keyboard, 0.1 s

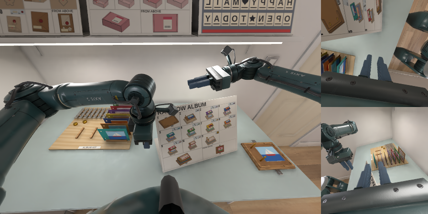R 124 197 389, -96 29 1, 1 -1 100, 20. L -47 333 215, -1 100 1, 2 1 -100, 16. Base. Head 4 39. Camera 553, 0 63 78, 100 0 0

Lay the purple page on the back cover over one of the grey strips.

B 0 12 -0.1
